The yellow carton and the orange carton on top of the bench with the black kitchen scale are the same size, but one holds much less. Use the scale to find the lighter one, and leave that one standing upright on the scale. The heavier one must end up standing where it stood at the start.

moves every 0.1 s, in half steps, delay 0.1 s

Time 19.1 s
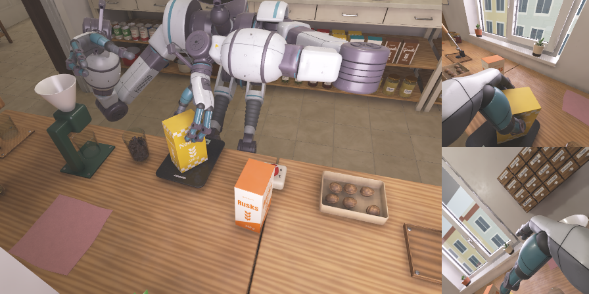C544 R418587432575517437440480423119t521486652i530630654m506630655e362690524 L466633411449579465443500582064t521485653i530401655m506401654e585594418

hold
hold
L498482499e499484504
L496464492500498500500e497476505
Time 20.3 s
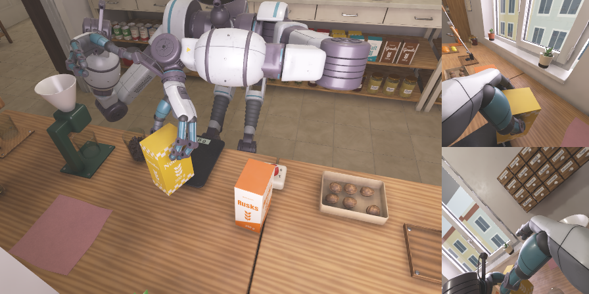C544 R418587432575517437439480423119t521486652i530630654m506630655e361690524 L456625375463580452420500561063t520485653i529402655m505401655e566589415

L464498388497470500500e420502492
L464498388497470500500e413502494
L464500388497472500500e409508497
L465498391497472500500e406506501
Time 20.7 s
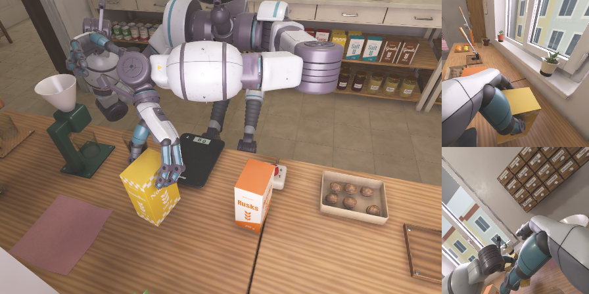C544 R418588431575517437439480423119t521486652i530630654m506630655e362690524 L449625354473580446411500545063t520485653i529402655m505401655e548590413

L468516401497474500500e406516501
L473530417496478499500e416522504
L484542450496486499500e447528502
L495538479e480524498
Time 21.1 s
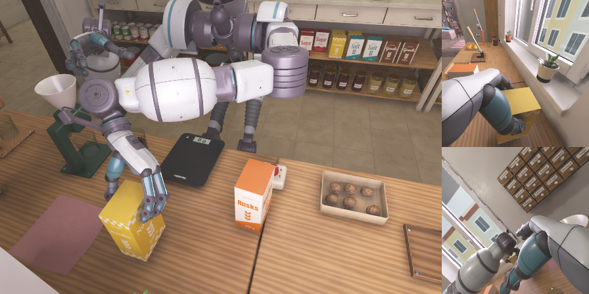C544 R417588431575517437439480423119t521486652i530630654m506630655e361690524 L443631334483580442404500528063t521485653i529402655m505401655e532594414

L501522498e500514497
L503508502e504508498
Le500496500
L500498503
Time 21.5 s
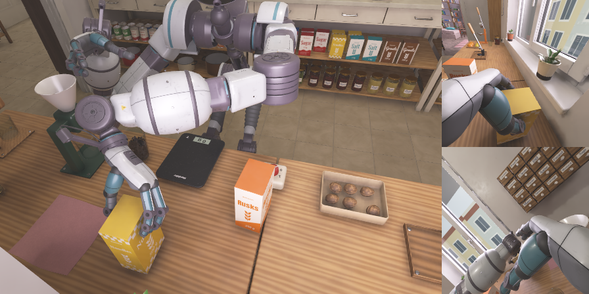C544 R418587432575517437439480423119t521486652i530630654m506630655e362690524 L443634333483579441404500528063t521485653i529402655m505401655e531596414

L499498502
hold
hold
L502504501
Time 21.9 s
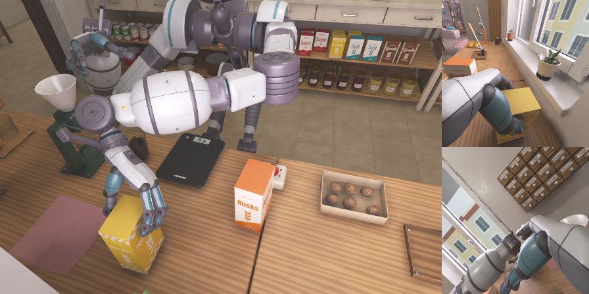C544 R418588431576517437440480423119t521486652i530630654m506630655e362690524 L443634333483579441404500528063t521485653i529402655m505401655e531596414

L502510501
L502516501
L500516500t503484499i500510499m500506499
L500510500t501495500i500503500m500502500
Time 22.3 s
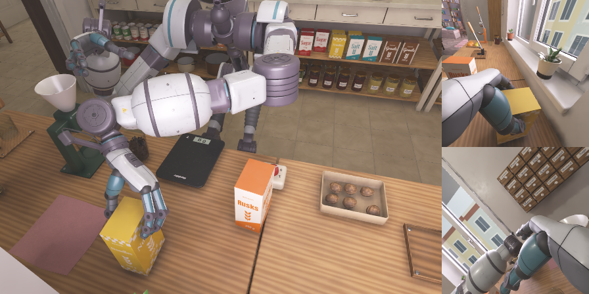C544 R418588431575517437440480423119t521486652i530630654m506630655e362690524 L443637333483579441404500528063t521485653i529402655m505401655e531598413

Lt500501500i500499500m500499500
hold
Lt499500500i500499500m500499500
Lm500499500
Lt500502500i500497500m500497500
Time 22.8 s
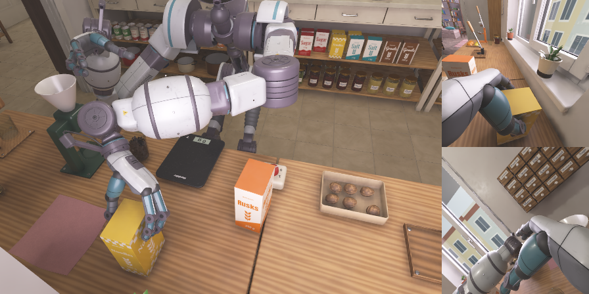C544 R418587432575517437440480423119t521486652i530630654m506630655e362690524 L443638333483579441404500528068t521489653i529400655m505400655e531598413

Lt500505500i500492500m500493500
Lt500508500i500490500m501491500
Li500492500m501492500
Lt500503500
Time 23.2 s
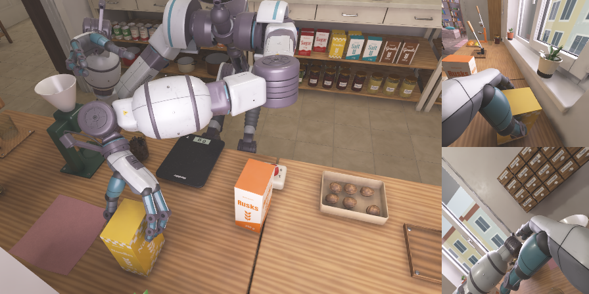C544 R418587432575517437440480423119t521486652i530630654m506630655e362690524 L443638333483579441404500528086t521496653i530389655m506390655e531598413

hold
Lt501499500
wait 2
L503484507t500504500i500496500m500496500
L503466512t500507500i500492500m500492500
L507438522t500510500i500490500m500490500e514464505
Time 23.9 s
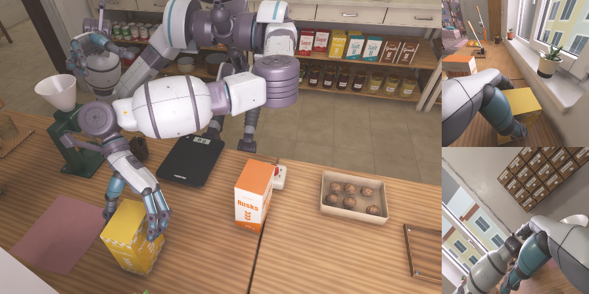C544 R418588431576517437440480423119t521486652i530630654m506630655e362690524 L444636334483579441404500528091t521498653i530386655m506387655e532597413

L512420531e517452507
L531414539502500501500e543452506
L553426543502502501500e564456504
L580456542503504500500
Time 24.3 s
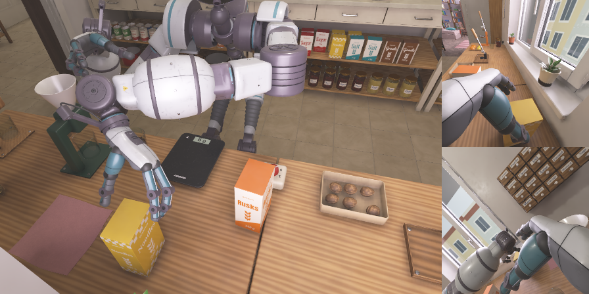C544 R417587432576516437440480423119t521486652i530630654m506630655e362690524 L448620341482579441404500528108t521506653i530378655m506378655e541587414

L597486542504504498500
L604500540506504499500e612502501
L604504540506504499500e616498509
L604504540506504499500e612484519
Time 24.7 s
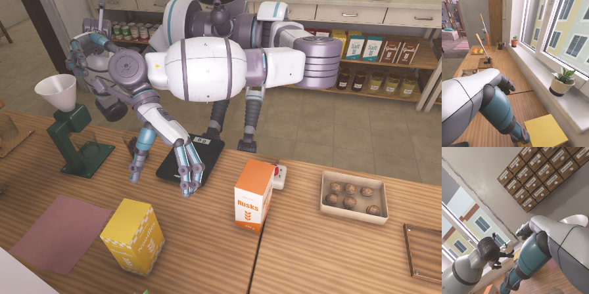C544 R418587432576517437440480423119t521486652i530630654m506630655e362690524 L467617350481580443405500532108t521506653i530378655m506378655e564586415

L606506541504504498500e611474527
L606506541506504499500e611486530
L606506541506504499500e610500532
L605508538507504497500e606510534
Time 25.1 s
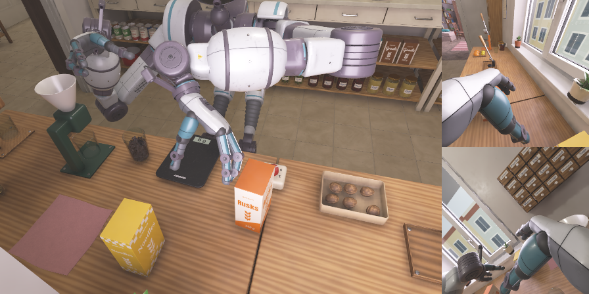C544 R418587432576516437440480423119t521486652i530630654m506630655e362690524 L492617359479581445406499535108t521506653i530378655m506378655e587584421

L604506537e605512538
L600506539506504499500e600516542
L592504536e593512545
L571504528504504498500
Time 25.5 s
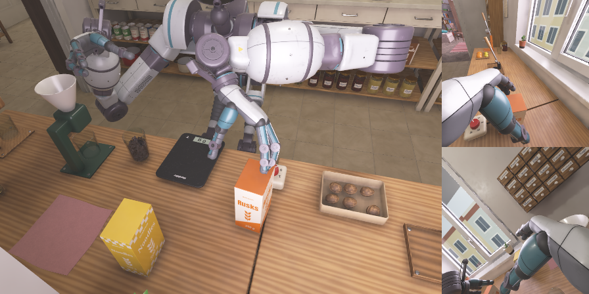C544 R418587432576517437440480423119t521486652i530630654m506630655e362690524 L512618367478582448407499538108t521506653i530378655m506378655e608587429

L546502518
L521502508
hold
L500500500
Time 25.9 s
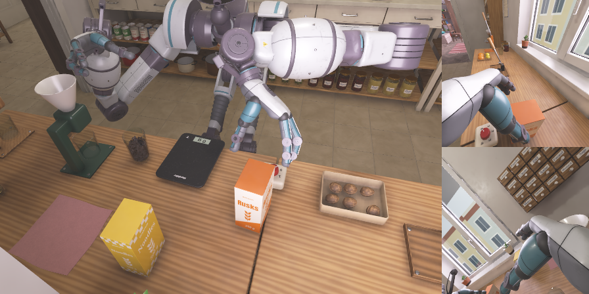C544 R418588432576517437440480423119t521486652i530630654m506630655e362690524 L519619370478583449408499539108t521506653i530378655m506378655e614588433

hold
L500502500t500498500m500501500
L497512493t500495500i500504500m500504500
L493526485t500492500i500507500m500508500
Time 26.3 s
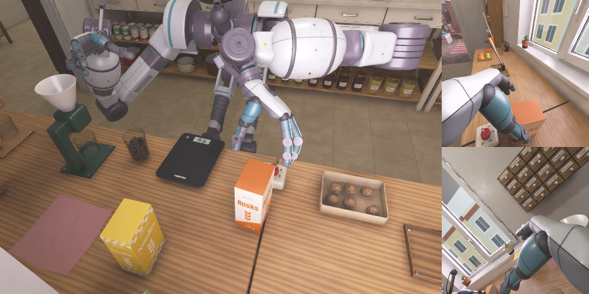C544 R418587432575517437440480423119t521486652i530630654m506630655e362690524 L518620369478583449408500539101t522503653i530381655m506381655e614588433

L490544476500502500500t500496500i500510500m500504500
L488558472t500496500i500503500m500504500e491522489
L490562473t500496500i500503500m500504500e493520490
L491556479t500497500i500499500m500501500e488518489
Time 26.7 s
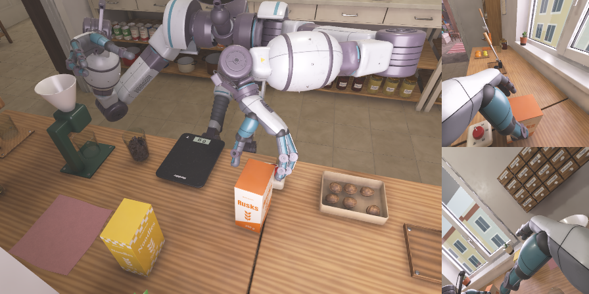C544 R418588432575517437439480423119t521486652i530630654m506630655e361690524 L516630364478583449408500539091t522498653i530387655m506386655e612592430

L493544485500500500500t500491500i500505500m500502499
L495534489t500499500i500501500
L497518493t500497500m500502500
Lt500503500
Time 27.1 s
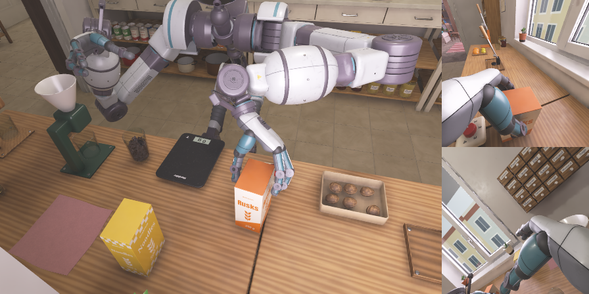C544 R418587432575517437440480423119t521486652i530630654m506630655e361690523 L515638362478583449408500539084t522493653i529389655m506388654e611595429

L500500500
hold
Lt500499500m500502500
Lt500496500i500503500m500505500
hold
Lt500496500m500505500
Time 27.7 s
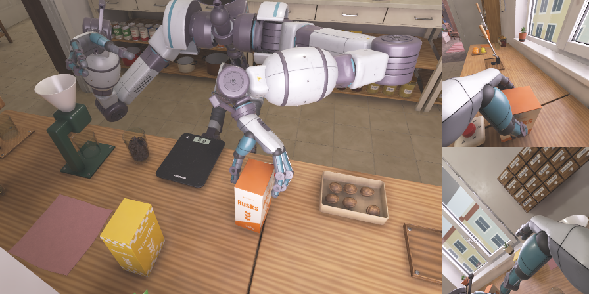C544 R418587432575517437440480423119t521486652i530630654m506630655e361690523 L515638361478583449408500540080t522492654i529391655m506393655e611595429

Lt500497500i500503500m500505500
Lt500497500m500505500
Lt500497500i500503500m500505500
Lt499497500i500503500m500505500
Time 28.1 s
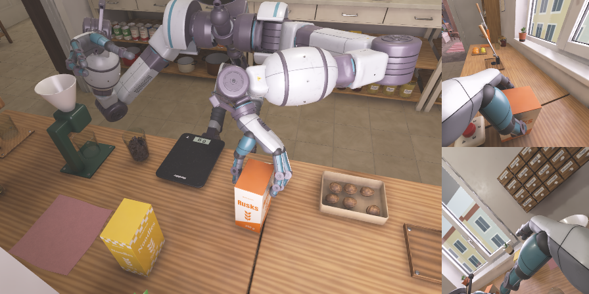C544 R418587432575517437440480423119t521486652i530630654m506630655e361690523 L515638361478583449408500539071t522488653i529394655m506399655e611595429

Lt499496500i500503500m500500499
Lt500501500i500503500m500499500
Li500504500
hold
Li501504500
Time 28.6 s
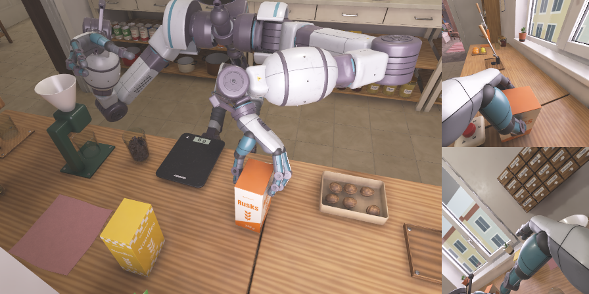C544 R418587432575517437440480423119t521486652i530630654m506630655e361690523 L515638361478583449408500539069t522488653i530399655m506398655e611595429

Lt500497500i500501500m500501500
Lt500491499i500504499m500503499
Lt501485499i500508499m500505499
Lt501484499i500510499m500506499
Lt501483499i500512499m500508499
Li500512499m500508499
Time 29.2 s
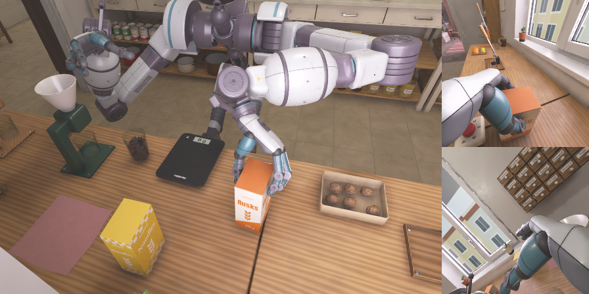C544 R418587432575517437440480423119t521486652i530630654m506630655e361690523 L515638361478583449408500540064t522485653i530401655m506400654e611595429

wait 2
L500484500
L498466503
L490440510500504500500e497470505
L478428524500510500500e495462507
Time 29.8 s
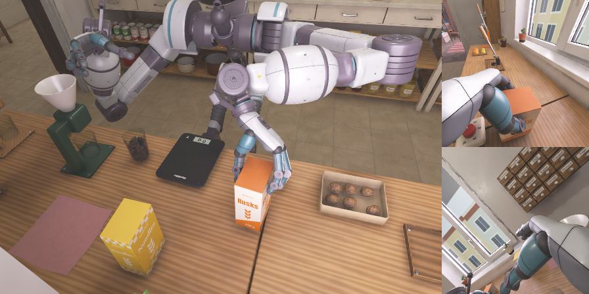C544 R418588431575517437440480423119t521486652i530630654m506630655e361690524 L515634362478583450408500540064t521485654i530401655m506400654e611593429

L459442544500520500500e492470504
L440474563500528500500e491488499
L429494572500530500500e487494493
L428498574500532500500e483492493
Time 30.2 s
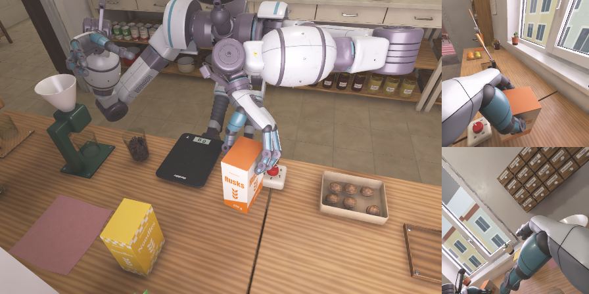C544 R418587432576517437440480423119t521486652i530630654m506630655e361690524 L505624372470583453415500553064t521485654i530401655m506400654e608589429

L428498574500532500500e483488493
L429496575500532500500e479486492
L429498575502532501500e475492490
L428500574502532501500e472494487
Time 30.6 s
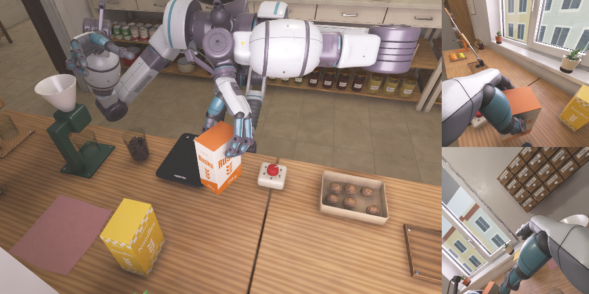C544 R418587432576517437440480423119t521486652i530630654m506630655e361690524 L490624388461583460429501571064t521485654i530401655m506400654e604586427

L427500571502534501500e469492488
L429500572502532501500e468492487
L433504570502530501500e468492487
L439508562502528501500e468498487
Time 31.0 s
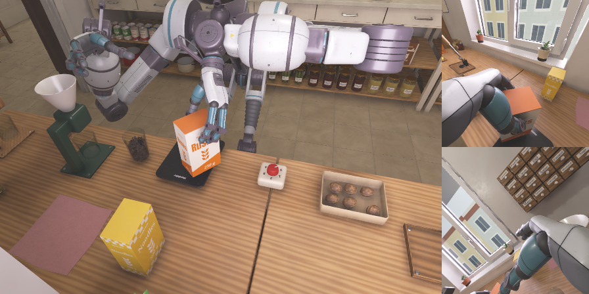C544 R418588432576517437440480423119t521486652i530630654m506630655e361690524 L472625405453583472449500586064t521485654i530401655m506401654e596585424

L459518540500520500500e478504489
L480526520500510500500e489510492
L495520507
hold
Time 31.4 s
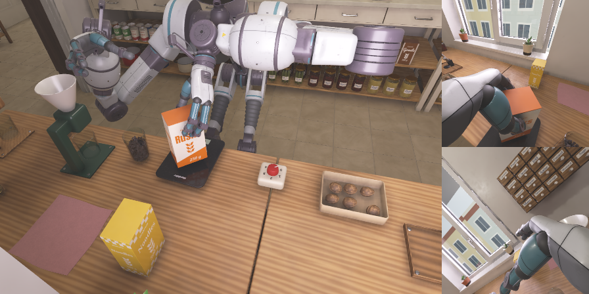C544 R418588432575517437440480423119t521486652i530630654m506630655e361690524 L466629411451584476458501591064t521485654i530401655m506401654e592586422

L501498498502500501500
hold
L502500501
L502508501
